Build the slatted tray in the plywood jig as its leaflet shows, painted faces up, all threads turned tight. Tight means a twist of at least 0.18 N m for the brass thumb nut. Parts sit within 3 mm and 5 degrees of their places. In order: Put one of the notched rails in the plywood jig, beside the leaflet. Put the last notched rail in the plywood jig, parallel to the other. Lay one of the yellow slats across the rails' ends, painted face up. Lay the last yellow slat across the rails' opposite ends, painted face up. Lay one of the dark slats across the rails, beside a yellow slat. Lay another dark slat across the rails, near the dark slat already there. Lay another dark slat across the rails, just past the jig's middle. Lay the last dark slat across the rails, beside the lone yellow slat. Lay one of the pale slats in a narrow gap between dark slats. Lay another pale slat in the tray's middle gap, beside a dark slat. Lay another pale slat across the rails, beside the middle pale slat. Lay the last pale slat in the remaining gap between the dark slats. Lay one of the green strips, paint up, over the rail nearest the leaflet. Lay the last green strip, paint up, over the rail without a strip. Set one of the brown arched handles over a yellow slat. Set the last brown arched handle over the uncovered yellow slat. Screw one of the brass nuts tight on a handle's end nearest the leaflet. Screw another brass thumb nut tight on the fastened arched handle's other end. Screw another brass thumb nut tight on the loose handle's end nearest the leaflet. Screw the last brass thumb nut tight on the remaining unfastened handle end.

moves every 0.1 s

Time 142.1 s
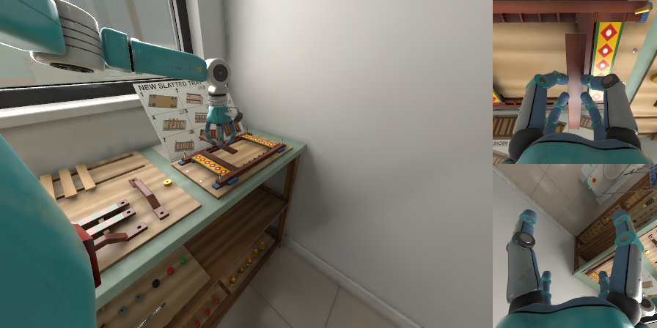C532 R576483283500600500426500567126t500427623i572500623m500572623r428500623e606458224 L482558380500600500505500400029t500520622i521500622m500478622r478500623e424491338 E542532

hold
hold
hold
hold
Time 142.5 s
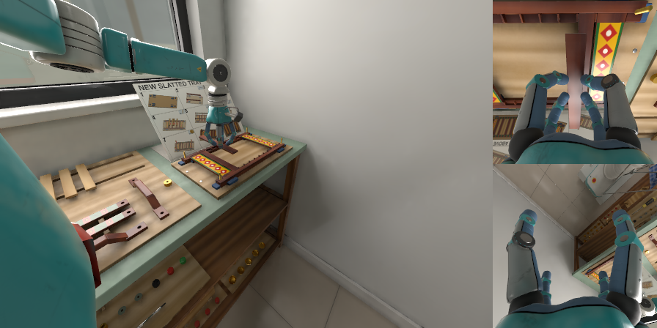C532 R576483283500600500426500567126t500427623i572500623m500572623r428500623e606458224 L482558380500600500505500400029t500520622i521500622m500478622r478500623e424491338 E542532

hold
L504498501
L510499502
L519501505
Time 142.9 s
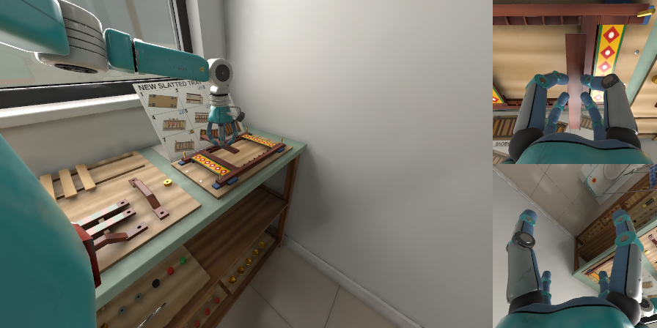C532 R576483283500600500426500567126t500427623i572500623m500572623r428500623e606458224 L484558380500600500505500400029t500520622i521500622m500478622r478500623e426491339 E542532

L524504507
L520514506
L511523503
L504521501
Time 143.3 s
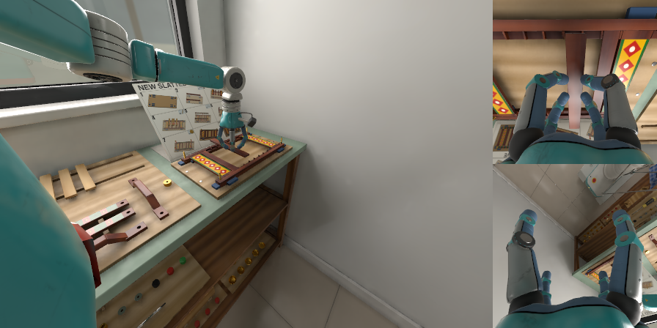C532 R576483283500600500426500567126t500427623i572500623m500572623r428500623e606458224 L492564383500600500505500400029t500520622i521500622m500478622r478500623e436496339 E542532

L500513500
L499505499
hold
hold
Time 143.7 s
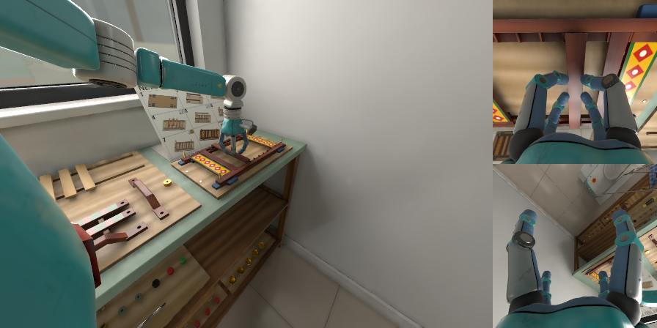C532 R576483283500600500426500567126t500427623i572500623m500572623r428500623e606458224 L493568383500600500505500400029t500520622i521500622m500478622r478500623e437497339 E542532

hold
hold
hold
L500498500
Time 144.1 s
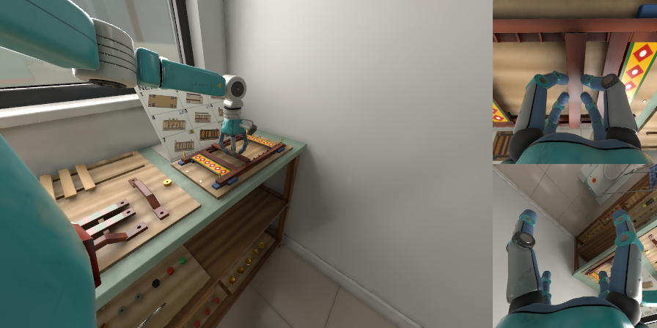C532 R576483283500600500426500567126t500427623i572500623m500572623r428500623e606458224 L493568383500600500505500400029t500520622i521500622m500478622r478500623e437497339 E542532

hold
hold
hold
L500499499501499500500
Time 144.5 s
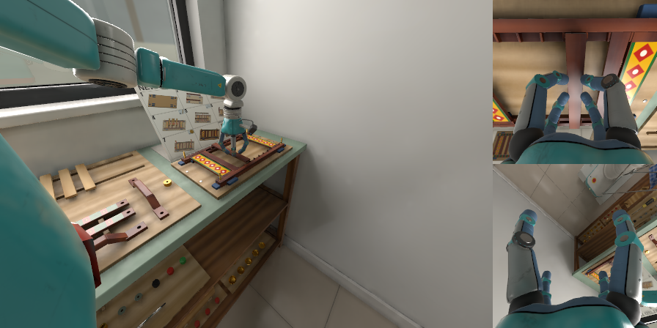C532 R576483283500600500426500567126t500427623i572500623m500572623r428500623e606458224 L493568383500600500505500400029t500520622i521500622m500478622r478500623e437497339 E542532

L500501499502498501500
L499503499
L499504499501500501500
L499503500500500501500
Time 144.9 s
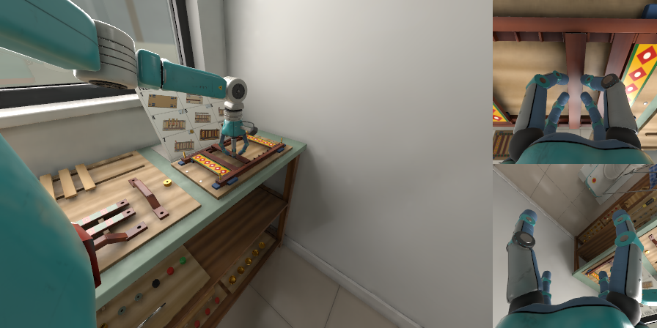C532 R576483283500600500426500567126t500427623i572500623m500572623r428500623e606458224 L493569383498600502507502400029t500520622i521500622m500478622r478500623e438498339 E542532

L501501501
L501500500
L499499498
L498499497
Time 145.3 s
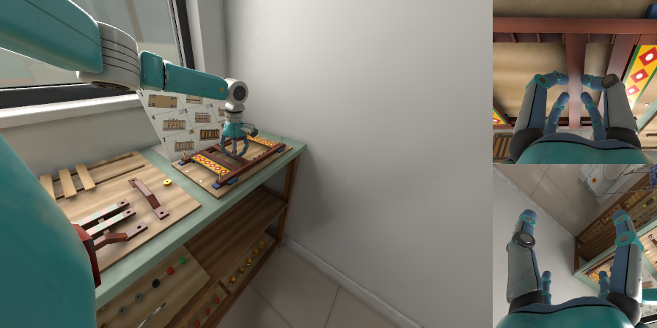C532 R576483283500600500426500567126t500427623i572500623m500572623r428500623e606458224 L493570383498600502506502400029t500520622i521500622m500478622r478500623e438499339 E542532

L499499498500500499500
L501499498
L502499500499500499500
hold
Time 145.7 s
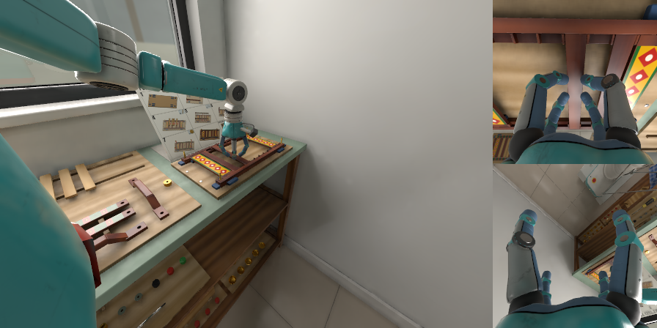C532 R576483283500600500426500567126t500427623i572500623m500572623r428500623e606458224 L493571383499600501507501400029t500520622i521500622m500478622r478500623e438499338 E542532

L501498499
L500499498
L500500499
L500500499
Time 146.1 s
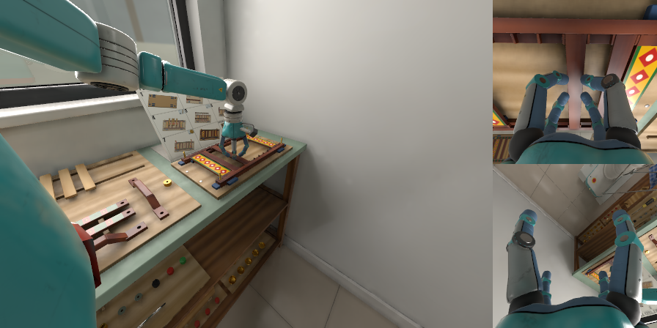C532 R576483283500600500426500567126t500427623i572500623m500572623r428500623e606458224 L493571383499600501507501400029t500520622i521500622m500478622r478500623e438499338 E542532

hold
L500500499
hold
hold
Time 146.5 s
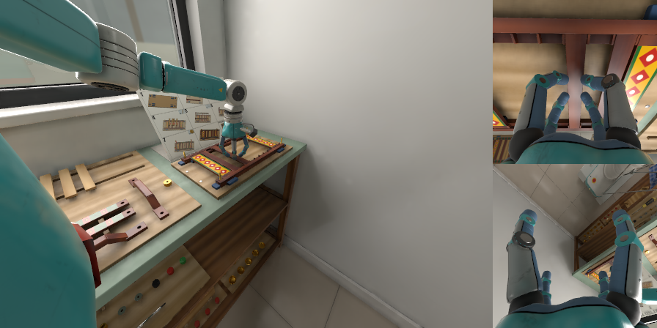C532 R576483283500600500426500567126t500427623i572500623m500572623r428500623e606458224 L493571383500600500507500400029t500520622i521500622m500478622r478500623e438499338 E542532

Li488500495m500512495
Lt500498499i495500498m500506498r506500497
L500499499501500501500t500505500i504500500m500497500r497500499
Lt500509501i508500501m500492501r493500500
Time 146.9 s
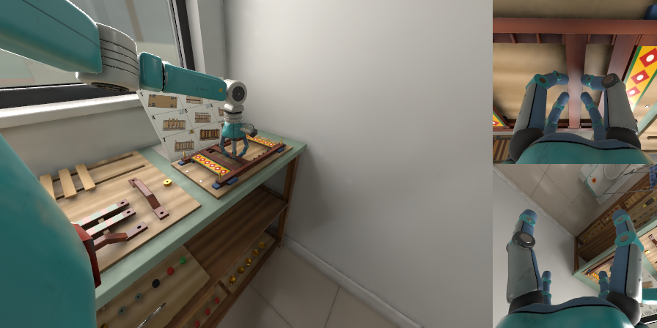C532 R576483283500600500426500567126t500427623i572500623m500572623r428500623e606458224 L493571383499600501507501400029t500521622i521500622m500478622r477500622e438499338 E542532

Lt500510501i509500501m500491501r492500501
L499499500t500506501m500494501r494500501
Lt500502500i503500500
Lr499500500
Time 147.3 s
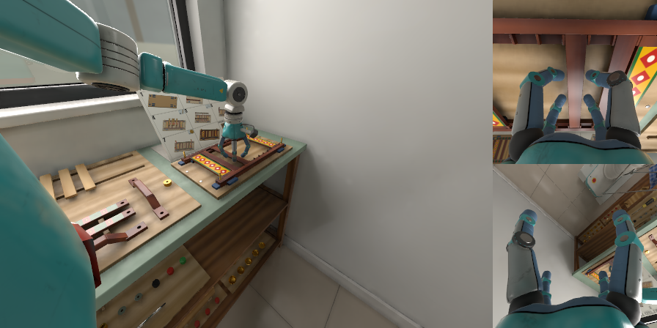C532 R576483283500600500426500567126t500427623i572500623m500572623r428500623e606458224 L493571383499600501507501400046t500530623i529500623m500471623r471500623e439499338 E542532

L499496500
L499492500499500499500
L498485500
L494477501500500499500
